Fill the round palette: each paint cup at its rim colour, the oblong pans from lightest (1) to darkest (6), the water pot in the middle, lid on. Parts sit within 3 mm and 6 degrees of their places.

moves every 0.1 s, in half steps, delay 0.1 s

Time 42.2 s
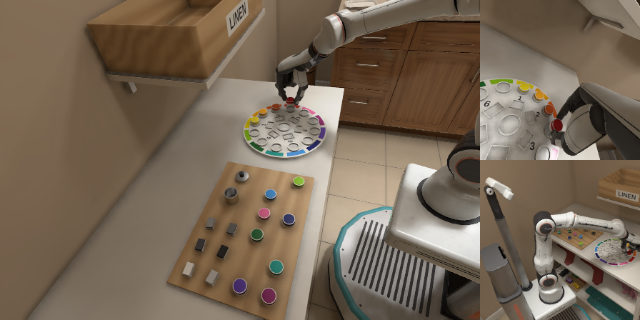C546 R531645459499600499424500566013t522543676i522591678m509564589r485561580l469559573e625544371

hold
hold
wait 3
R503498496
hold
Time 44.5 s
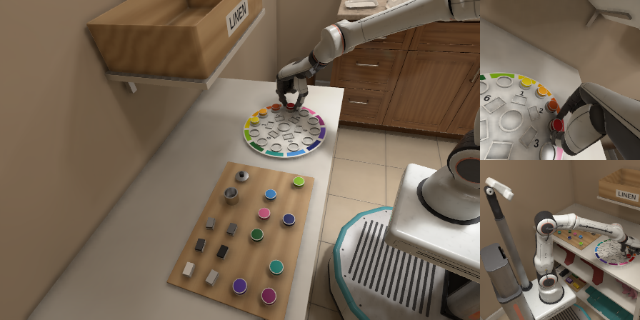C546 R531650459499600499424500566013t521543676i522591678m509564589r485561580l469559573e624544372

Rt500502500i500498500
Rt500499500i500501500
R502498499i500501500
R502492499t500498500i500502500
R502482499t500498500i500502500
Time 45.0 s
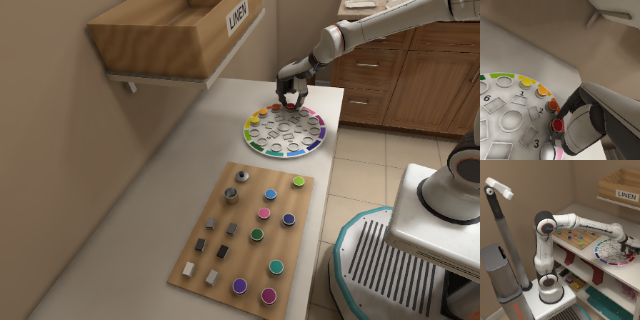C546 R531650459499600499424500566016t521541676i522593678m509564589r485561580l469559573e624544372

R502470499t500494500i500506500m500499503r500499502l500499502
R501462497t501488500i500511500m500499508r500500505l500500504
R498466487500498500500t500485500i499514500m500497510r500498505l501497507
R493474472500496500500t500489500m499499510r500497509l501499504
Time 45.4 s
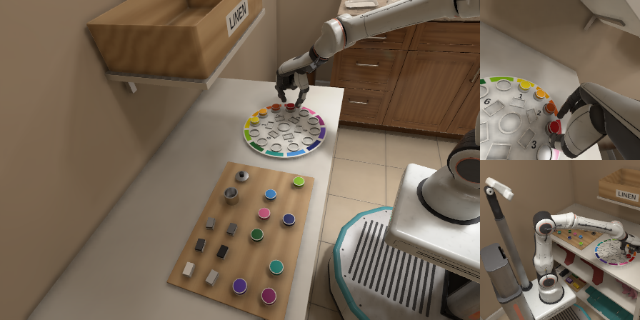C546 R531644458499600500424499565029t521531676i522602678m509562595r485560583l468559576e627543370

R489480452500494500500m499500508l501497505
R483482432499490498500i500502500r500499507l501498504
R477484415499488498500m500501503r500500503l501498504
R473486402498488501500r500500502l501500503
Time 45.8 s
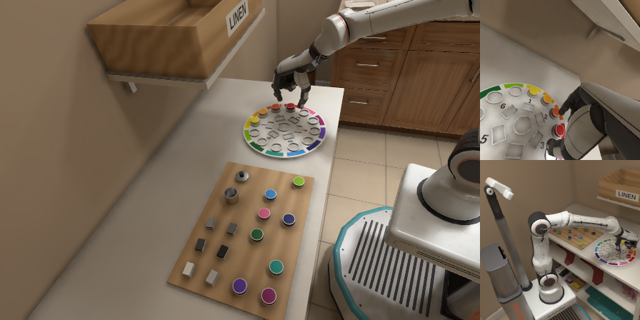C546 R528640447500600500421500561041t521523676i521610678m509562604r486557592l469555582e631543364

R473488397498490501500m500500501
R473492395498488501500
R472496396497488499500
R473496399497488499500
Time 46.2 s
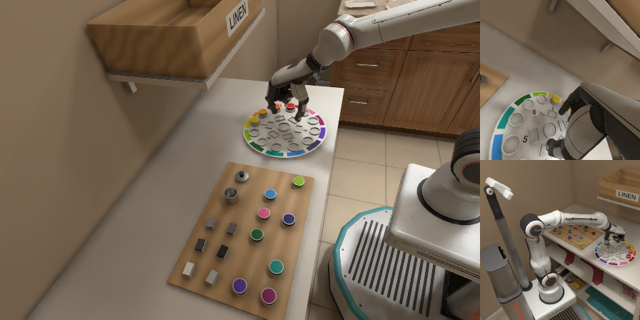C546 R522638424499600500416499554041t521523676i521610678m509562605r486557594l470555584e638543360

R473496397498488501500
R473496397498488501500
R471500394496488500500
R473500399496488500500
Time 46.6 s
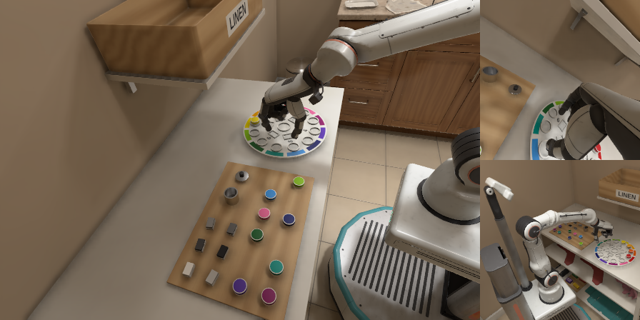C546 R515637402500600501411500546041t521523676i521610678m509562605r486557594l470555584e641543360

R473500399498488501500
R472502396498488501500
R473504397496488502500
R473506399496488500500
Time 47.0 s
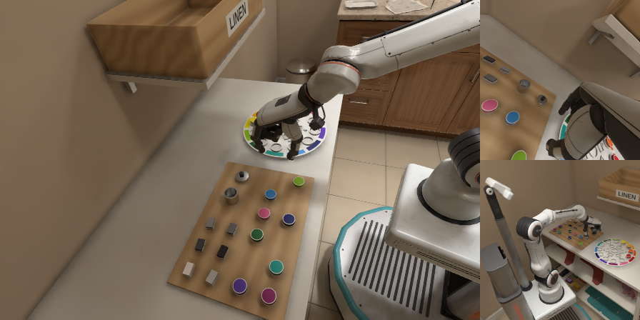C546 R509638380500600501408500539041t521523676i521610678m509562605r486557594l470555584e640543361

R473506397497488499500
R472506400498488501500
R476508409496488502500
R479508423496490502500
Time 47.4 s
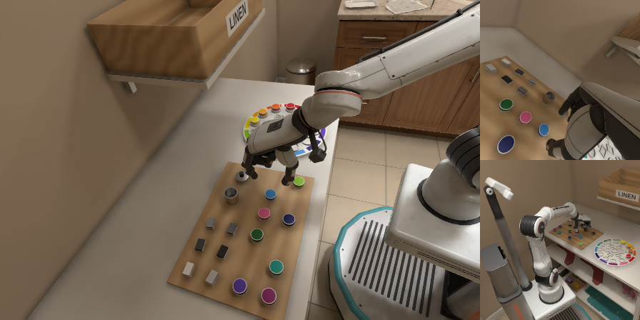C546 R503639358500600501405500531041t521523676i521610678m509562605r486557594l470555584e634543362

R484512437496492500500
R488516454497492499500
R493520472498494501500
R496524484
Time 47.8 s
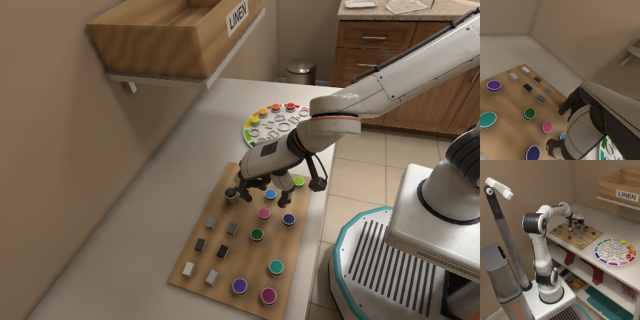C546 R500642345500600500403500524041t521523676i521610678m509562605r486557594l470555584e628543360

R499516494
hold
hold
hold
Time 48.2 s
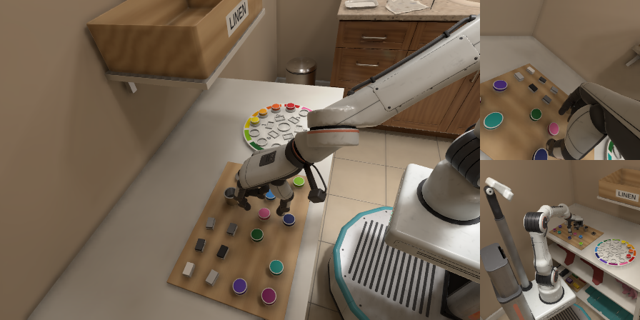C546 R499645343500600499403500524041t521523676i521610678m509562605r486557594l470555584e627543360

hold
hold
R502498504
hold
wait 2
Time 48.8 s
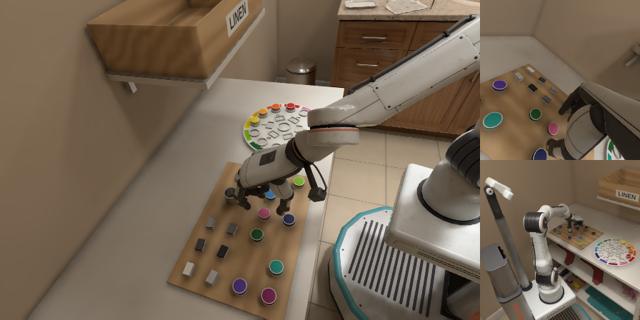C546 R499645344500600499403500524041t521523676i521610678m509562605r486557594l470555584e627543360

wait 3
R503516501t500506500i500494500
R504532503t500512500i500489500
R502530504t500512500i500488500
R501518502t500511500i500487500
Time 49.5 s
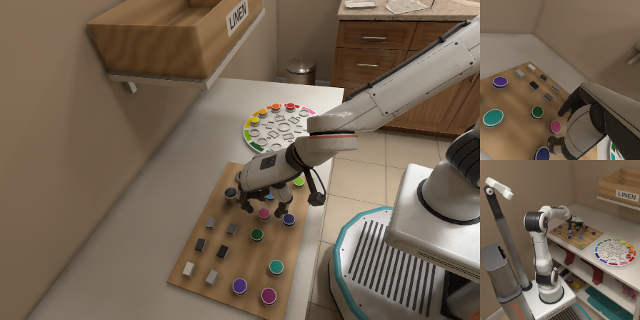C546 R499650344500600499403500524026t521533676i521601678m509562605r486557594l470555584e625543360

Rt500510500i500487500
R503502501t500509500i500494500
Rt500503500i500495500
Rt501500499i501495498
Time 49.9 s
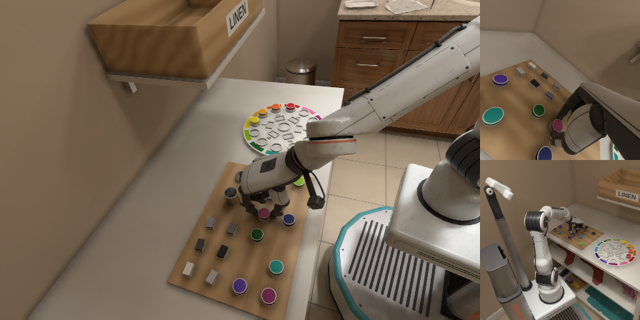C546 R499651344500600499403500524014t521542677i522592679m509562605r486557594l470555584e625543360

R501496502t501503498i501491497m500500497r500501497l500501498
R501492502t501509498i501489497m500500495r500500496l501501496
R503482501t501511498i501492498r500500496
R503470501m500500495r500500496l501501496
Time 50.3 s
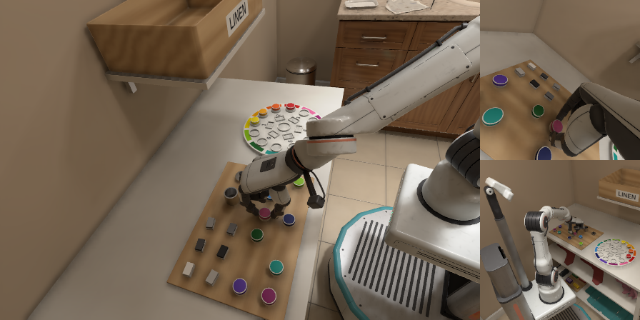C546 R499650344500600499403500524013t521540676i522588678m509562601r486557590l470556581e625543360

R504462503m500500496r500500496l501501497
R506462512500502500500m500500496r500501496l501501497
R512466528500508500500m500500496r500501496l500501497
R519470546500514500500
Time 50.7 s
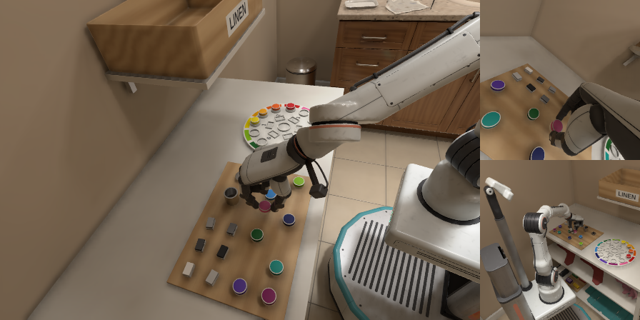C546 R500642346499600499404500527013t522541676i522589678m509562596r486558585l470558577e630543361

R525476563500520500500m500500496r500501496l500501497
R534480579500522500500m500500496r500501496l500501497
R537484591502524499500
R538488597502524499500m500501497r499502498l500501498
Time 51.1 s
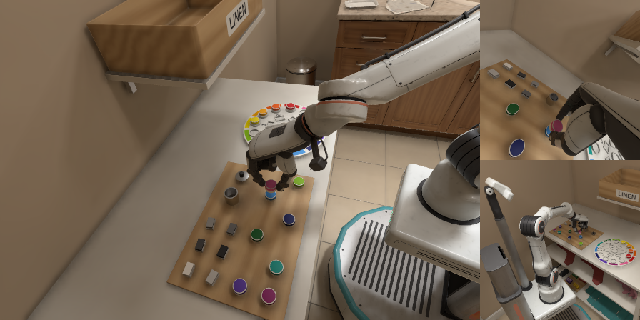C546 R507638363499600499409500542013t522541676i522589678m509562591r486559581l469559573e638543362

R541492598502524499500
R540494596502524499500
R540496596502524499500
R538498597502524499500
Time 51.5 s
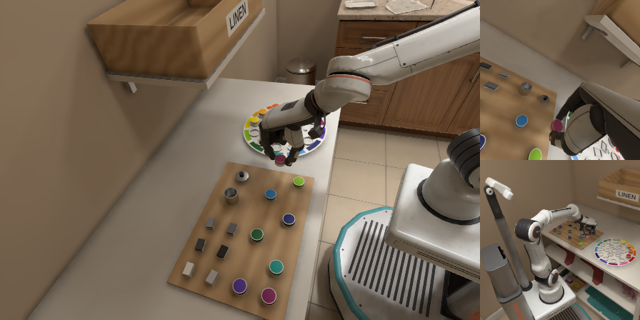C546 R515636383498600498418500557014t522541676i522589678m509563589r485560580l469560572e645543361

R540498596504524498500
R539498599504526498500
R539500599504526498500
R542502600504526498500
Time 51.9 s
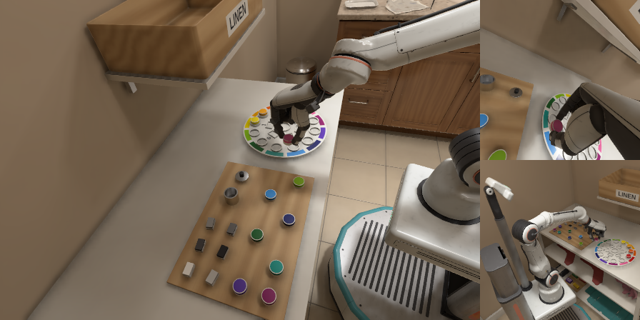C546 R523636404499600498430500571014t522541676i522589678m509563589r485560580l469560572e647544358

R541502598502524499500
R539504599502524499500
R539506599504524498500
R540506596504524498500
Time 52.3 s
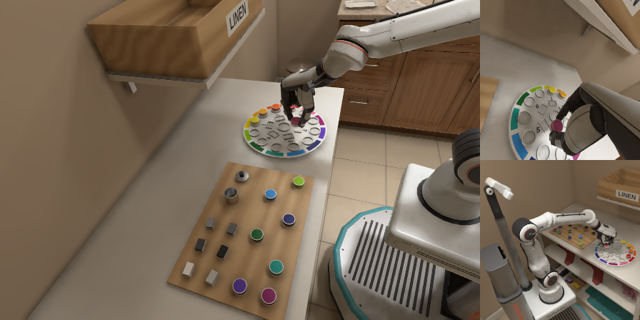C546 R532637425499600498444501583014t522541676i522589678m509563589r485560580l469560572e644543357

R540506596504526498500
R535508587504526498500
R531510579504524498500
R524512560504518498500
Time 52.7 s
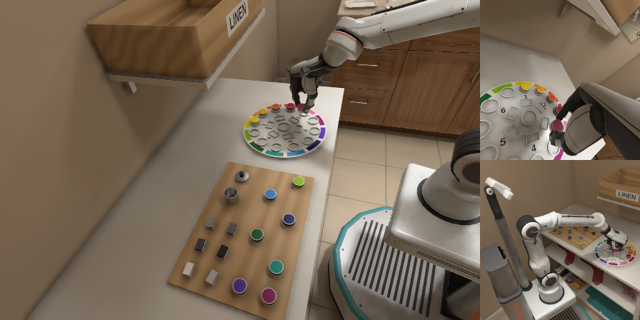C546 R539639444499600498460501592014t522541676i522589678m509563589r485560580l469560572e638543359

R518518545502514499500
R511524530503510501500
R506528517
R504518507502502499500
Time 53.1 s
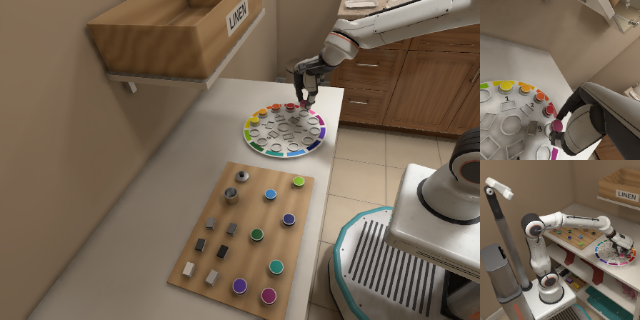C546 R542644451498600499466501594014t522541676i522589678m509563589r485560580l469560572e634543362

hold
hold
R502498499502500499500
hold
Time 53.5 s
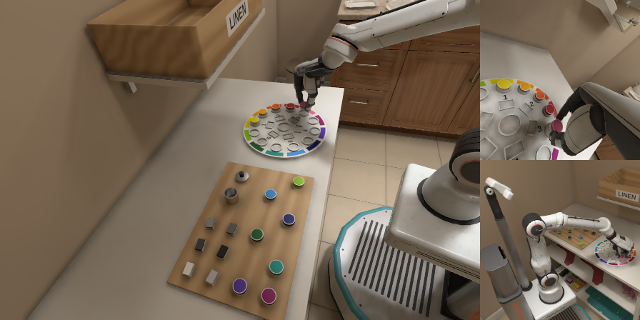C546 R542645451499600499467500594014t522541676i522589678m509563589r485560580l469560572e634543362

hold
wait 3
R499500498
hold
hold
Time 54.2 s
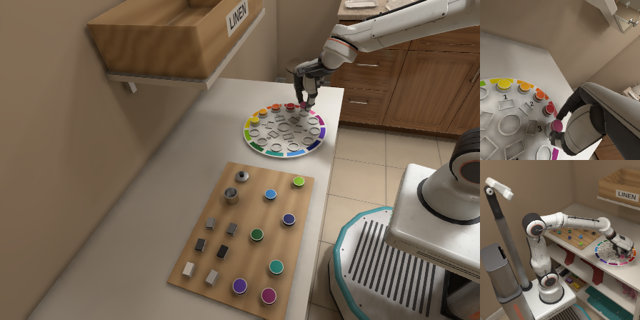C546 R542645451499600500467500594014t522541676i522589678m509563589r485560580l469560572e634543362

R503498501
hold
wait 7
R502508499
R503518501
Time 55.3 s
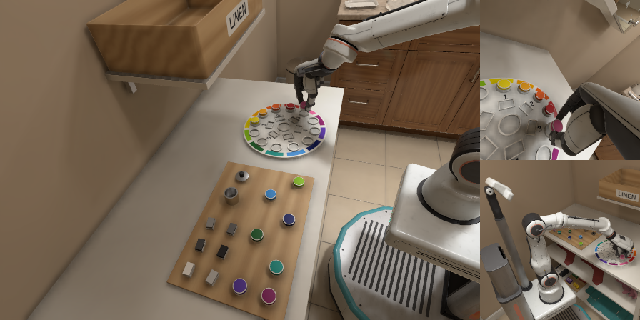C546 R542645451499600500467500594014t522541676i522589678m509563589r485560580l469560572e634543362

R503520501
R501516502
R500512500
R500512500
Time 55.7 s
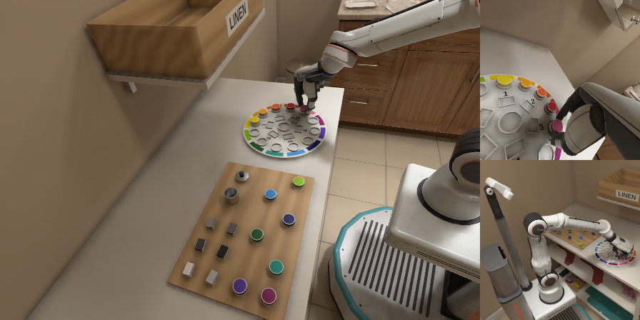C546 R542649451499600500467500594014t522541676i522589678m509563589r485560580l469560572e632543363

hold
hold
hold
hold
R503500501t500505499i500496499
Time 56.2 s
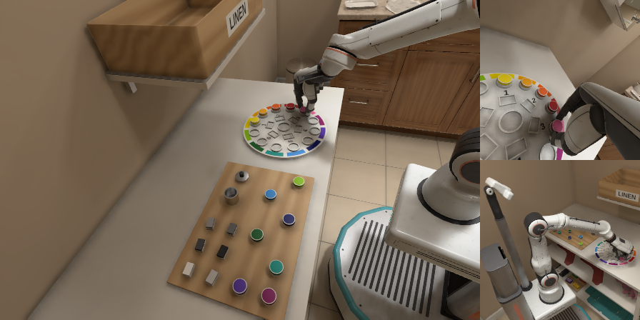C546 R542650451499600500467500594014t522541677i522589678m509563589r485560580l469560572e632543364

Rt500499500i500499500
Ri500501500
Rt500499500i500502500
R500492500t500498500i500502500
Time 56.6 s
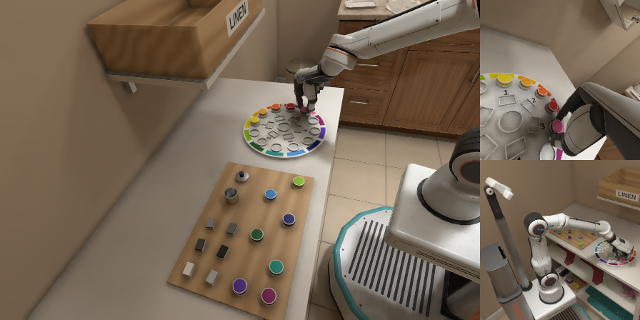C546 R542651451499600500467500594016t522539677i522590678m509563589r485560580l469560572e632543363

R500484500t500497500i500503500
R502470499t500492500i500509500m500501504r500500504l501498504
R501464497t500488500i500514500m500499506r500498505l500499505
R497466486500496500500t500488500i499515500m500499508r501496506l500498504
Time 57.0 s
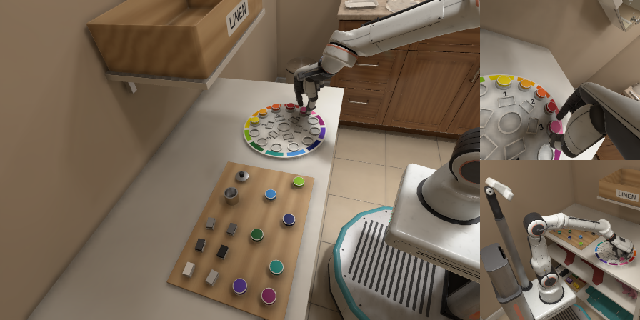C546 R542646451499600500467500594026t521533677i522597678m509564591r486560582l469559574e634543362

R493474472500490500500m500500509r500498507l501497505
R489480452500484500500m500500508r500499506l502497505
R483482435500478500500m500499507r500501505l500500504
R478484417500472500500i500501500r500500503l501500502
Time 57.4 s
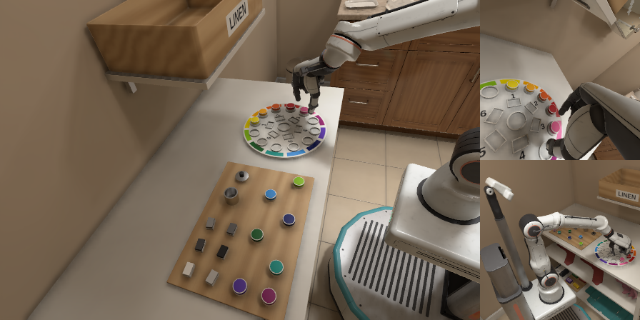C546 R540641443499600500459499591041t521523677i521609678m509562602r486557590l470555581e640543358

R474488405498470501500r500500503l500500503
R473492399498472501500
R473494397497472499500
R472494396496470500500l501500501
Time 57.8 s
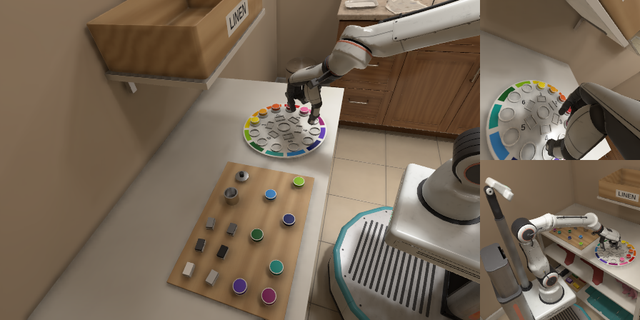C546 R535639423500600501440499580041t521523677i521610678m509561605r486557594l469556584e648544355

R473496397496470500500
R472496396496470502500
R472496396496470502500
R473498399496470500500
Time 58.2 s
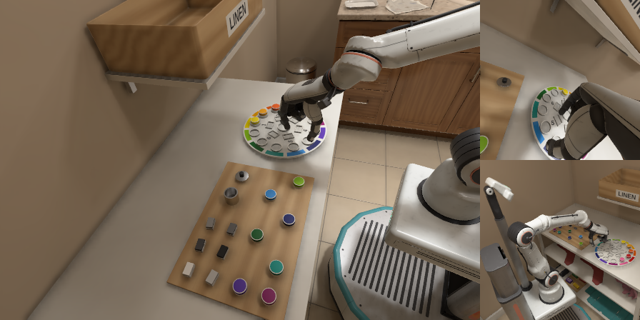C546 R528638401499600501424499565041t521523677i521610678m509561605r486557594l470556585e654545357

R473498397496470500500
R473498397496472500500
R473500397496472500500
R472500396496470500500
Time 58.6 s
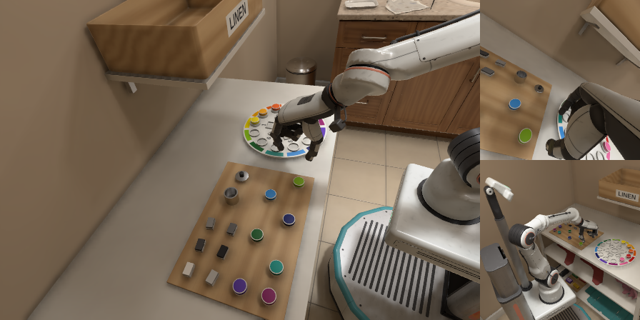C546 R523637379500600501412500548041t521523677i521610678m509561605r486557594l470556585e653545361

R473500397496470502500
R471500398496470502500
R471502398496470500500
R473502397496470500500
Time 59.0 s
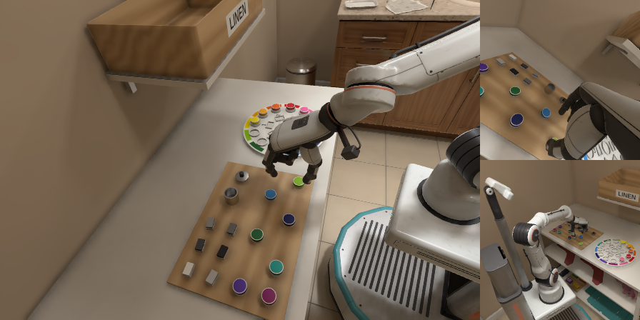C546 R516637357500600501404500527041t521523677i521610678m509561605r486557594l470556585e647544363

R473502397496470502500
R473502399496472502500
R473504397496472500500
R472504396496470500500
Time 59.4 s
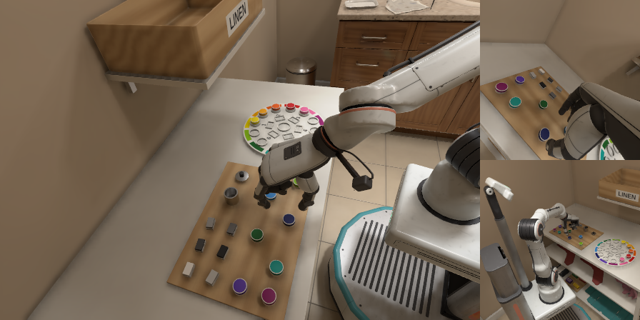C546 R510638334500600500400500506041t521523677i521610678m509561605r486557594l470556585e638543363

R472504400496470502500
R473504397496470502500
R473504399496472502500
R474506410496472502500
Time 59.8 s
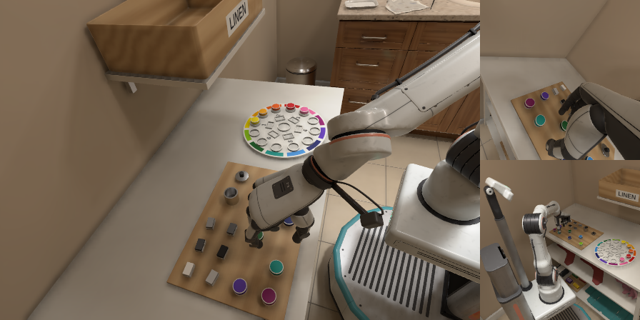C546 R504639312501600500401501484041t521523677i521610678m509561605r486557594l470556585e626543358

R478506421496474502500
R483510439496478500500
R487514453496482500500
R491522469496488502500
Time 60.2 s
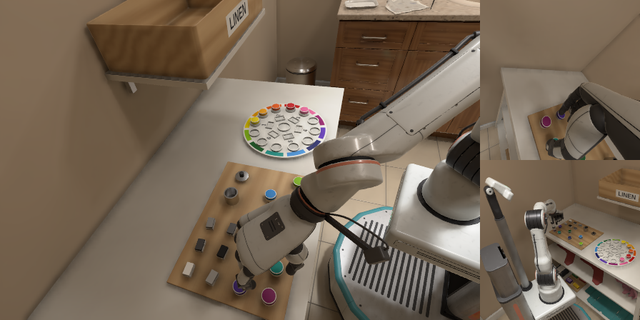C546 R500641296501600500406501466041t521523677i521610678m509561605r486557594l470556585e617545354

R495524482498494501500
R499516494498498501500
hold
hold
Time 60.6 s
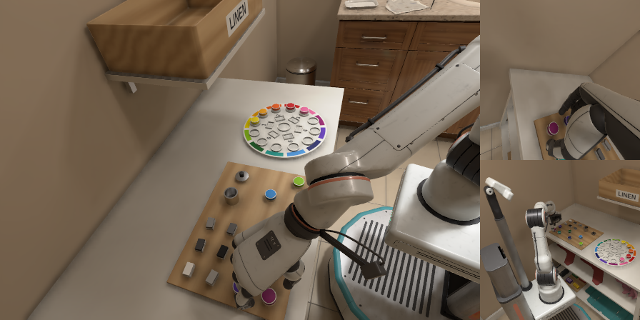C546 R499645293500600500408500462041t521523677i521610678m509561605r486557594l470556585e615545352

hold
hold
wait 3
R501516502t500507500i500494500
R499530503t500512500i500489500
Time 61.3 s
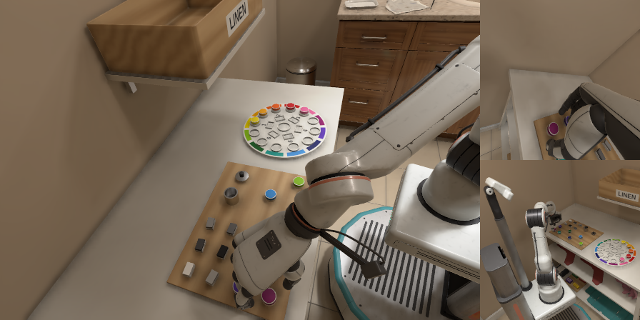C546 R499645293500600499407500462041t521523677i521610678m509561605r486557594l470556585e615545352

R500530504t500513500i500488500
R501518502t500511500i500488500
R501506502t500511500i501488500
Rt500501499i500498499
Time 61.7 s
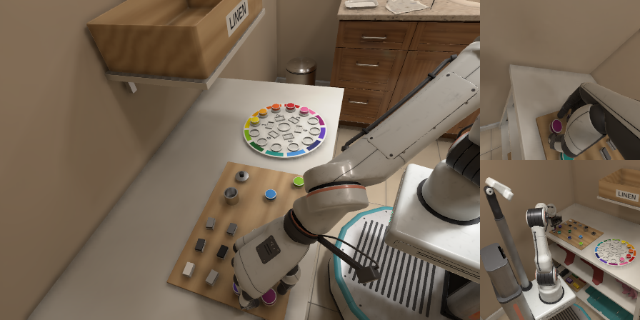C546 R499651293500600499407500462018t521538677i521595678m509561605r486557594l470556585e613546352

R501498502t500505499i500494499m500500498r500500497l500500498
Rt501508498i501491498m500499495r500500496l501500496
Rt501509498i501491498r500500496
R503492501t501509498i501491498m500500495r500500496l501501496
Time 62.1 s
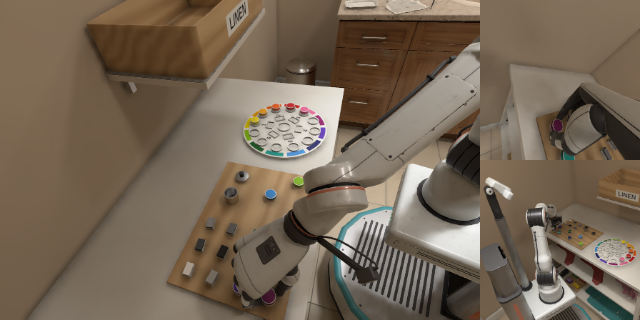C546 R499651293500600499407500462012t522542676i522590678m509561602r486557591l470556582e613546352

R503484501m500500495r500500496l501501496
R501470502t500509498r500501496
R502462504m500500496r500501496l500501497
R505460513500502500500m500500496r500501496l500501497
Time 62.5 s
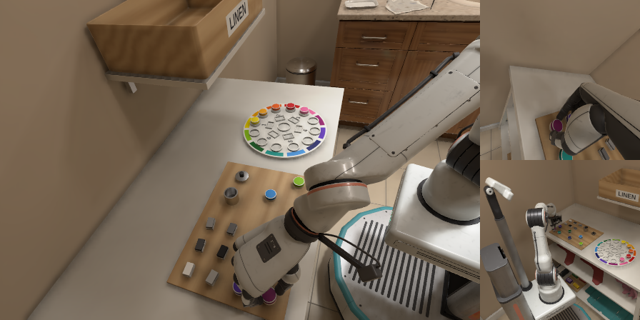C546 R499647293500600499407500462012t521542676i522590678m510561596r486557586l471557577e615545353

R512466528500506500500m500500496r499501496l500501497
R518470549500510500500m500501496r499501497l500501497
R523476567500514500500
R529480584500516500500m500502498r500502498l500501498
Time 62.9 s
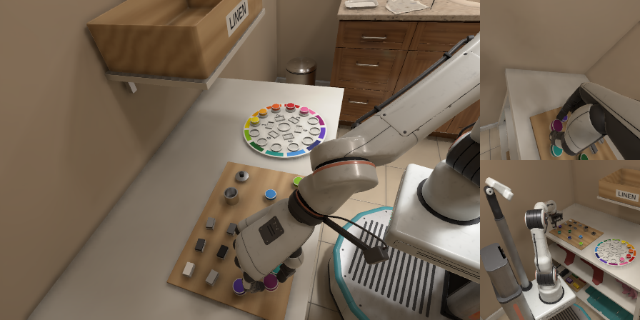C546 R501640301500600499405499467013t521542676i522590678m510562591r486558581l470558574e623544357

R535486595500516500500
R536488603502518499500
R535492604501518497500m499501499r499502499
R535494604501516497500
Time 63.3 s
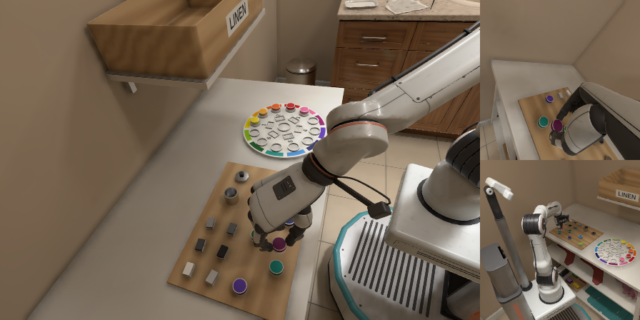C546 R508637321499600498402499480013t521542676i522590678m510563590r486560580l469559572e637543362

R536496603504516498500
R536496603504518498500
R535496604504518498500
R536496605504516498500
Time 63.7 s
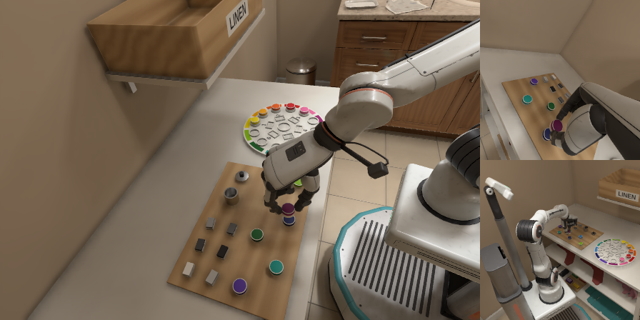C546 R516637343499600498400499492014t521542676i522590678m509564589r485561579l469559572e649544363

R536498603502516499500
R535498604502518499500
R534498602504518498500
R535500604504516498500
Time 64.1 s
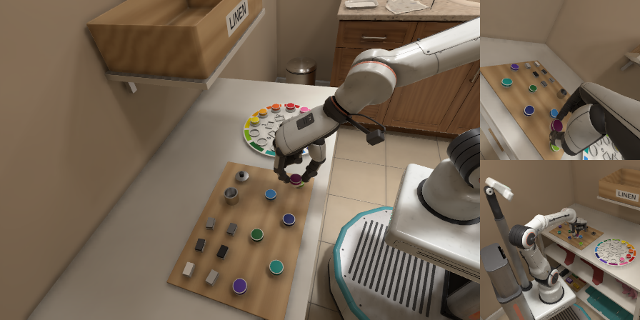C546 R523636365499600497400499505014t521542676i522590678m509564589r485561579l469559572e657546358

R536502603504516498500
R536502605504518498500
R536502605504518498500
R535504604504518498500
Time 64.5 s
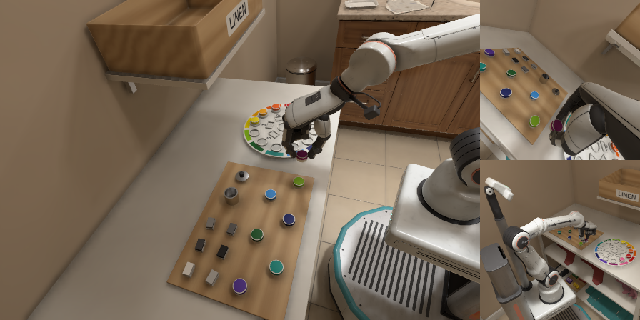C546 R530636386498600498402499518014t521542676i522590678m509564589r485561579l469559572e659547352

R535504604502518499500
R536504605501516497500
R536506601503516496500
R534506602504518498500
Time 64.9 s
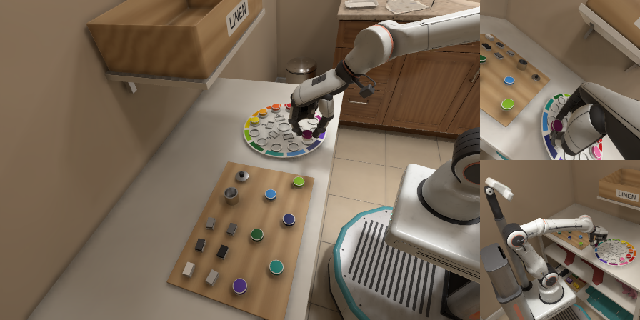C546 R538637408499600497405499530014t521542676i522590678m509564589r485561579l469559572e653546348

R534506602504518498500
R531508592504516498500
R527508580504516498500
R524512564502514499500
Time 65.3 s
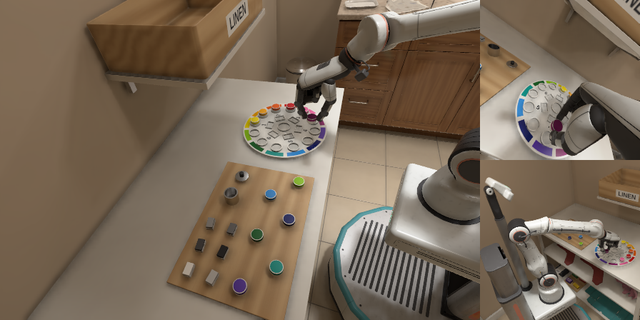C546 R545639429499600498409500542014t521542676i522590678m509564589r485561579l469559572e645544350

R516516550502510499500
R510522533504506498500
R505526520504504498500
R504518507
